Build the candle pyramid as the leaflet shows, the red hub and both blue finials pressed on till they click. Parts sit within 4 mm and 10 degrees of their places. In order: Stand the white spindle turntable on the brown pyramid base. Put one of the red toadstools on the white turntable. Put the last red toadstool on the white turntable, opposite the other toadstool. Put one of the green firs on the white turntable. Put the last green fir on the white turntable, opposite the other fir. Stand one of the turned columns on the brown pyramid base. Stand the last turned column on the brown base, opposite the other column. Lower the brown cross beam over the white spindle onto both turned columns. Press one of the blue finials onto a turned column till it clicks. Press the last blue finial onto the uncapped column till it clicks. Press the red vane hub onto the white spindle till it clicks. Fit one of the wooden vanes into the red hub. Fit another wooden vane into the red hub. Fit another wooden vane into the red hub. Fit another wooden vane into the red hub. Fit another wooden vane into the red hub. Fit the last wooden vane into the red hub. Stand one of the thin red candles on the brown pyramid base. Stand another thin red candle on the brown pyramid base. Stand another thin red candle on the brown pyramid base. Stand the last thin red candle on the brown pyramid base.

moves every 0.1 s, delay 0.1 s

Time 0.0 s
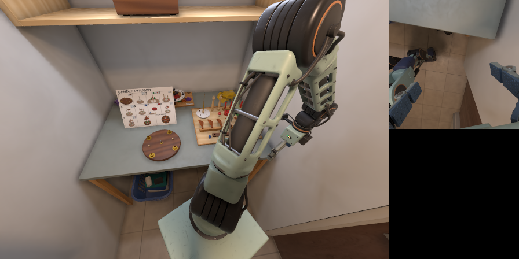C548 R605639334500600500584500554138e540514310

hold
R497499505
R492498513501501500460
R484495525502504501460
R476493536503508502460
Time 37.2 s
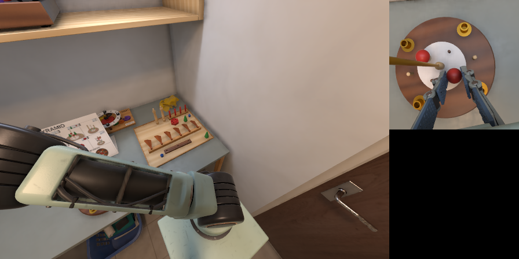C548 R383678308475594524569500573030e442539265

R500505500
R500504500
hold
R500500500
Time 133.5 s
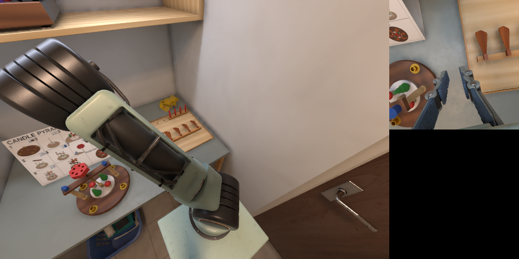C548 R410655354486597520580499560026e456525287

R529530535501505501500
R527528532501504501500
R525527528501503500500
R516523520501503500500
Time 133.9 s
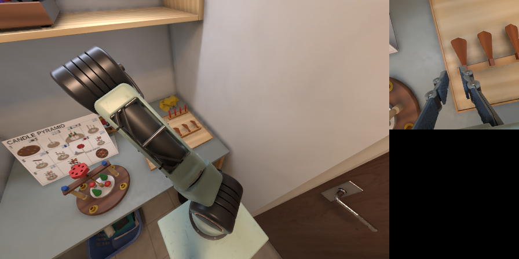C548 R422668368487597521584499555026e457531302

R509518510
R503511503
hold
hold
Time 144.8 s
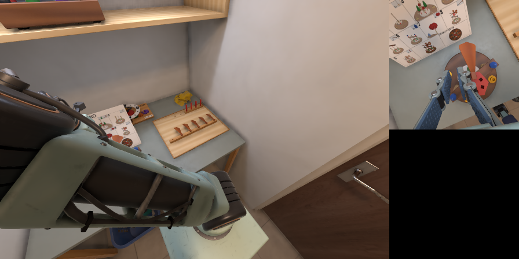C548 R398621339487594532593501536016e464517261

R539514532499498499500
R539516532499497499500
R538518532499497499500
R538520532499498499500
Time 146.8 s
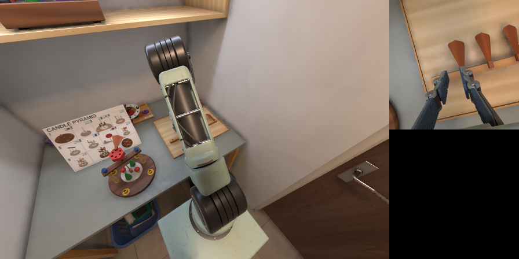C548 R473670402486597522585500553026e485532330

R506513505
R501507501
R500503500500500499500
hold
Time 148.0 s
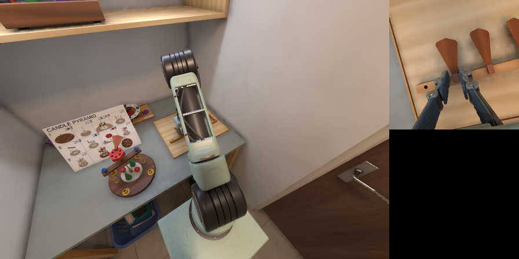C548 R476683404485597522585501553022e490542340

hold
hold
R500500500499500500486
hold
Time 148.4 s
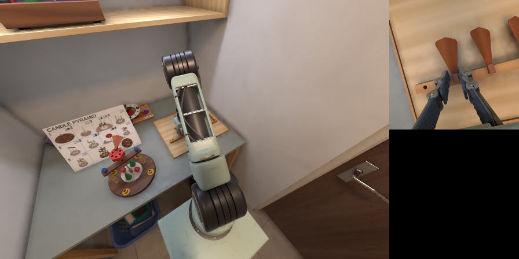C548 R476683404485597521585501553022e490542341

hold
hold
hold
hold
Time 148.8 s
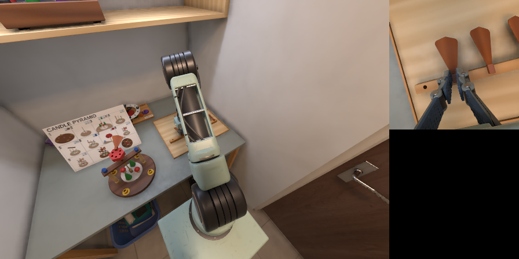C548 R476683404485597521585501553011e490542340

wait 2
R499492500
R499484500
R497475499501498500500
R494470495501496500500e494480482
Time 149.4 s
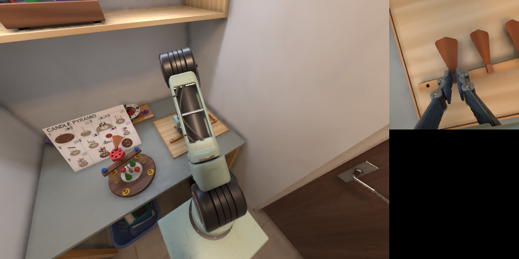C548 R475677403485597521584501554011e490538337

R484464486500494500500e491475474
R474462476500491500500e492472469
R469463471501490500500e492471467
R467468469501489501500e493475468
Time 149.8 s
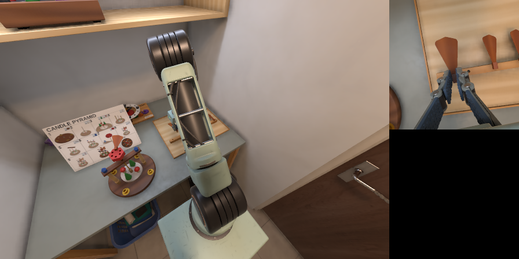C548 R467663396483596521579501562011e487529328

R465472467500489501500e494478469
R464473466500489501500
R463473465500489500500
R464474466500490500500
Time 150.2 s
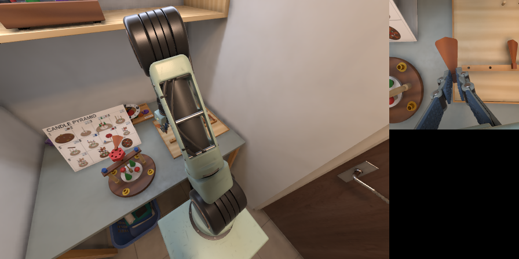C548 R452651382478596519568500574011e485519314

R463473465500490501500
R463473465500489501500
R464474466500489501500
R463474466500489501500
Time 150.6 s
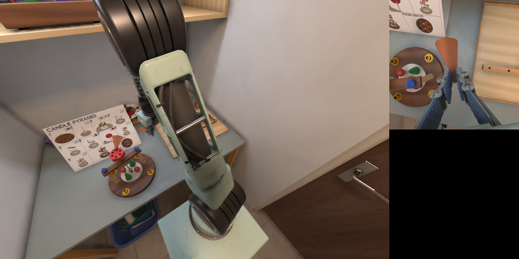C548 R435638365475595516553500585011e485511298

R464474466500490502500
R464473465500490502500
R463474464500489501500
R462476464500489501500
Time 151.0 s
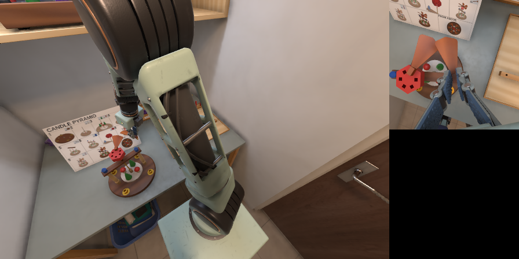C548 R421628352471595513542500591011e487508291

R462479464500489501500
R463483464500490501500
R467494468500491501500
R475505477500493501500
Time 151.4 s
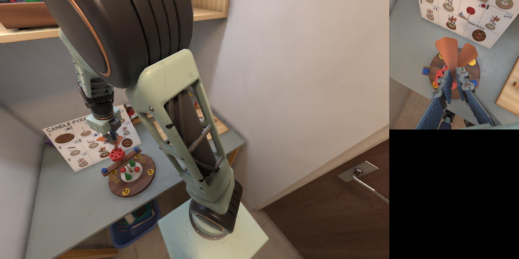C548 R404620335469595508526500597011e486507284

R485512487
R494513495
R499509499500499501500
hold
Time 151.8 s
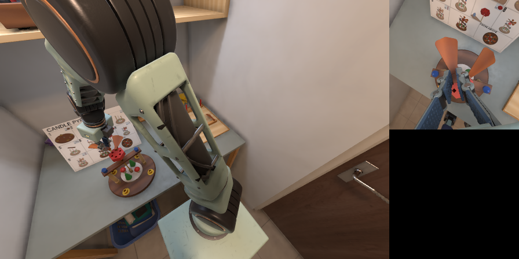C548 R400624331468594507522500598011e482508285

hold
hold
R500500500499500500500
R500502500498500500500
R500504501496499500500
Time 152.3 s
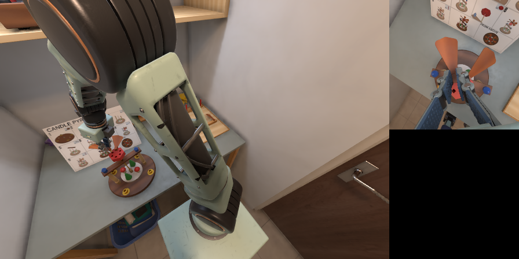C548 R400624331467594507522501598011e482509285

R500505501497499501500
R500505501497500501500e496503503
R501506500
R500506500
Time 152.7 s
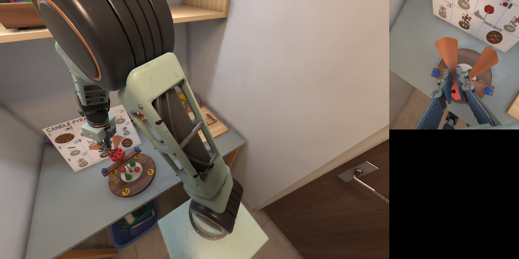C548 R400627331467594501521506598011e481510288

R501506501
R501506500
R500506500
R500505500
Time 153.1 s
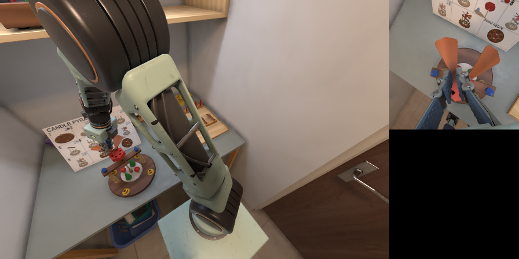C548 R400629331467594501521506598011e480510288

R500504500
hold
hold
hold
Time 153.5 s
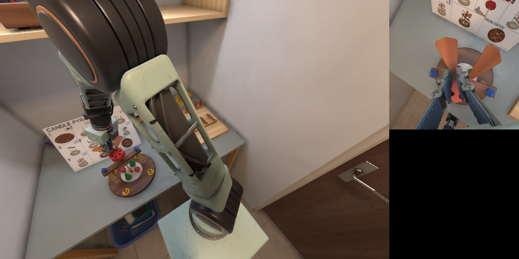C548 R400631332467594501521506598011e479511289

R500500500500499500510
R500500500500499500505
hold
hold
R500497500
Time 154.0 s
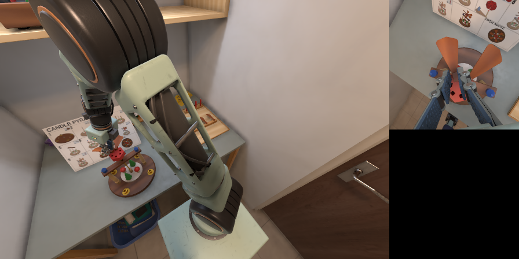C548 R400631332467594501520506598016e479511289

R500490500
R502486502500501500500
R507488507
R515496514500503499500
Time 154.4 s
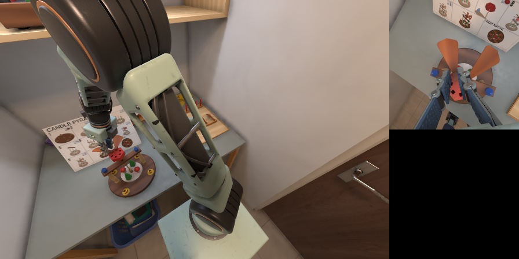C548 R400627332467594501521506598016e481510288

R525507523500506499500
R533514529500508499500
R538518533501509499500
R538520534501510499500
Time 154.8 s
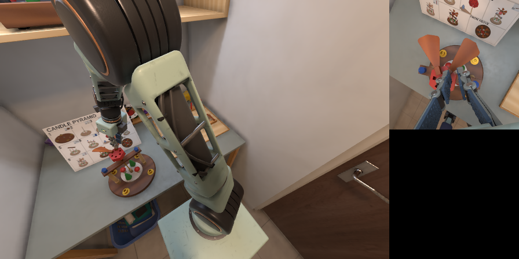C548 R410629341468595504528506596016e484509290

R538520534500510499500
R539520535500510498500
R538519534501510498500
R538520533501510498500
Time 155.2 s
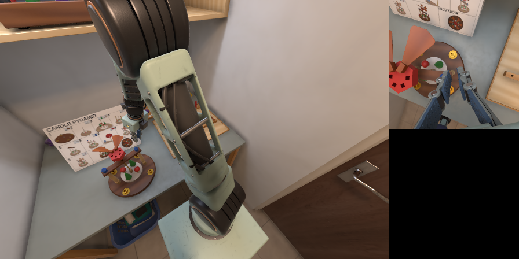C548 R427637356470595509542505591016e485511297

R539521534501510498500
R538520534500509499500e500510521
R538519534501509499500e501511522
R538519534501510498510
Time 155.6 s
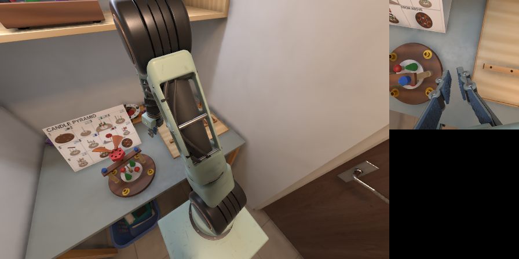C548 R443646370474596513555504584016e486514307

R538519534500510498500
R539520534500510499500
R539520534501510499500
R537519533501510499500
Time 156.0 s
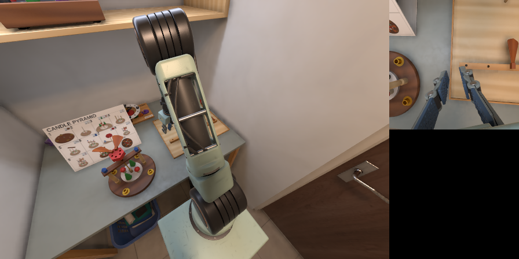C548 R460655385478596517567502575026e488520318

R538519534500510498500
R538519534500510498500
R538519534500510499500
R538520532501509499500
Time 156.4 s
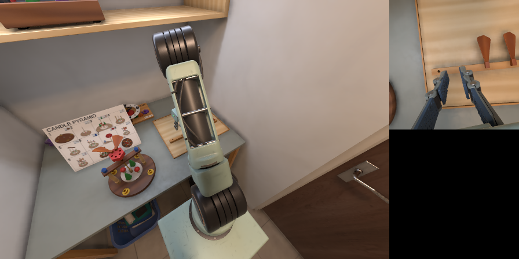C548 R478664402483597520578501563026e493531332

R534520529501508499500
R525518522501506499500e503520517
R514515512e500515511
R505512505500501499500e501509507
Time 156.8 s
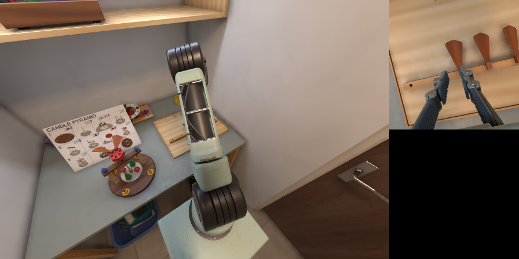C548 R491672413486597522584500554026e495540340

Re501504503
R500501500
hold
hold
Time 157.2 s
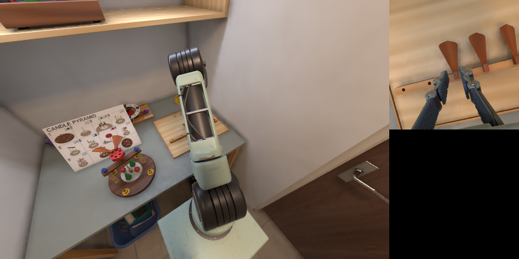C548 R492675414487597521584500554026e495541341

R500506500500500501500
R500512500500501501500
R500517500
R499517500500500501496
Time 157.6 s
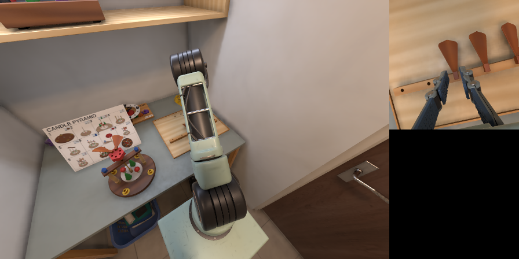C548 R492677414486597522585500553026e496542342

R500513501
R501509501
R500504500
hold
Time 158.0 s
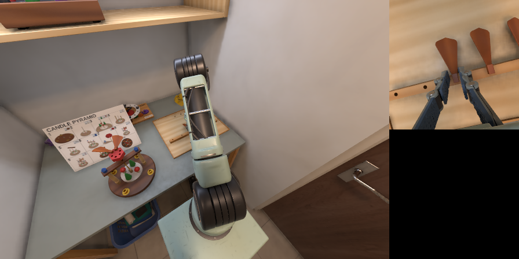C548 R492683414485597521585501553022e498546345

hold
R500500500500500500486
hold
hold
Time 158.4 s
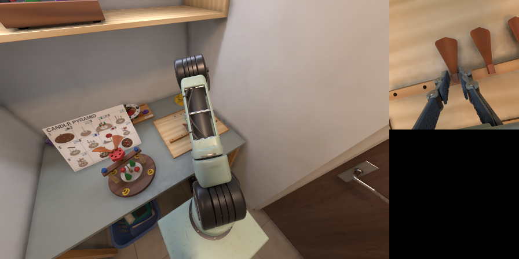C548 R492683414485597522585501553019e498546345

hold
hold
hold
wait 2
R499493500
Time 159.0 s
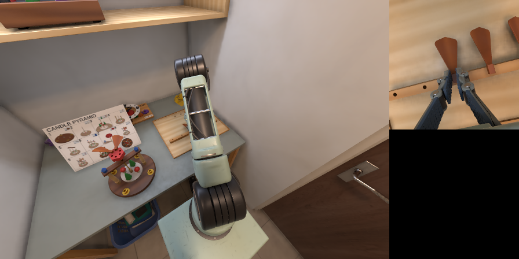C548 R492683414485597522585501553011e498546345

R499486500500501500500
R498478499500502500500
R495473497500503500500
R487468489501508500500
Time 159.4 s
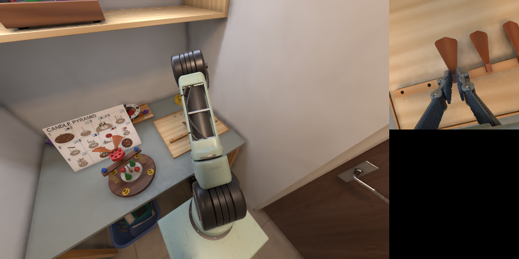C548 R491675413486596522586501551011e496540341

R478465480501513500500
R472466474501516500500e464473462
R469471471500516500500
R467476468500516500500
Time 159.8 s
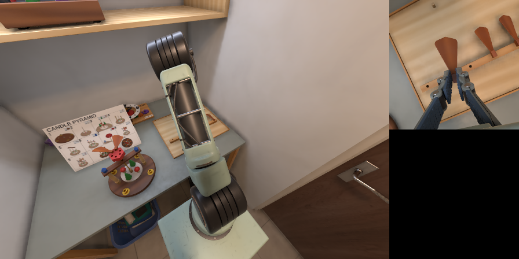C548 R482662405490596526594500534011e487531330

R466478467501516500500
R465479466501516500500
R465481467500516500500
R465482467500516500500
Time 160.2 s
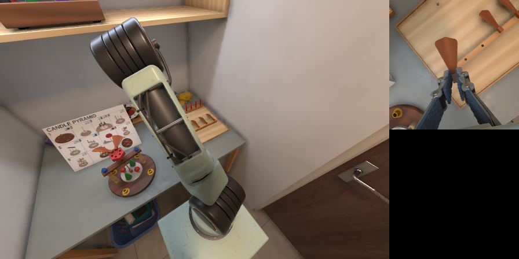C548 R465651388497596529600501507011e469522305

R465482466501516500500
R464482466501516500500e468505446
R464482466501516499500
R464482466501516499500
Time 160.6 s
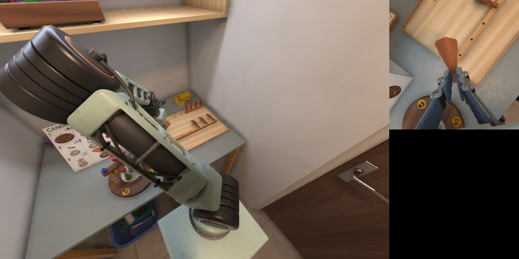C548 R450643374505595531599501484011e457524282

R464482465500516500500
R464482466500516500500
R464482466501516499500
R464483466501515499500
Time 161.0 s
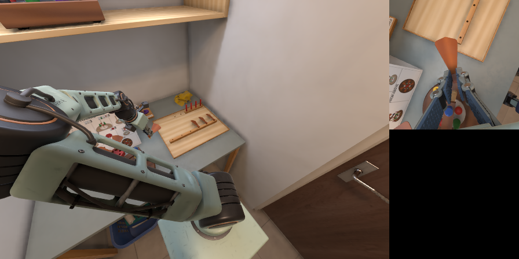C548 R435635358513594530592501460011e450529262

R465482466500515500500e489518468
R465482466500516500500
R465483466501516499500
R469486470500514499500
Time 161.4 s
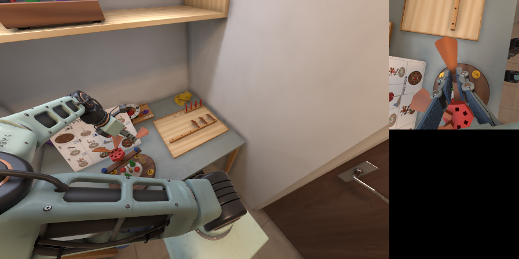C548 R420626344520594528580501440011e446537249

R474490474500511500500
R482496483500506500500
R488501489
R494502495
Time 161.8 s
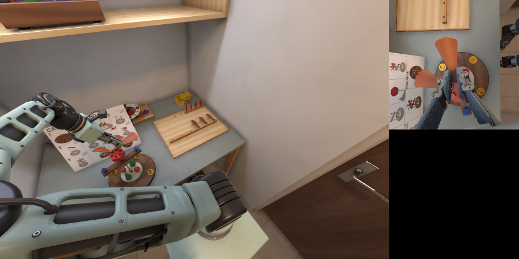C548 R412624336524594526573501432011e444540246

hold
hold
hold
R501503500500500501500
R501505500500499502500
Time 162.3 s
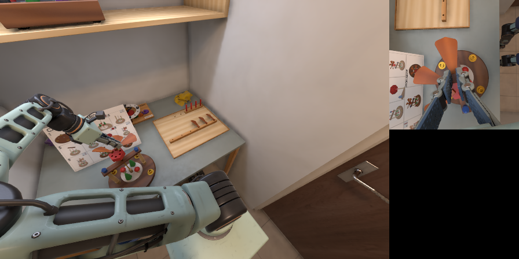C548 R411624335523594526573501432011e444541245

R500505500501498502500
R500505500
R500506500
R500506500
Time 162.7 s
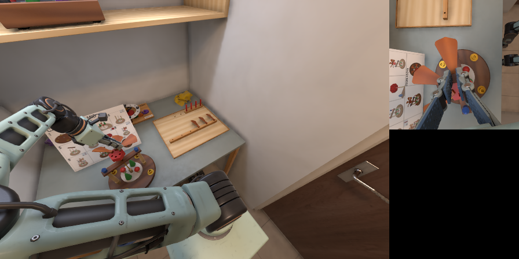C548 R411626335521594527575503433011e445540244

R500506500
R500506500
R500506501
R500506501
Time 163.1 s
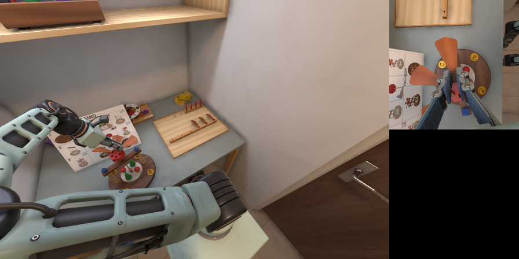C548 R411629335521594527575503433011e444542245

hold
hold
hold
R500500500500500500505
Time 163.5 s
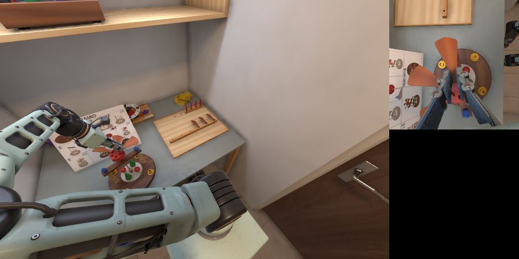C548 R411631335521594527575503433011e444542245

hold
hold
hold
R500496500
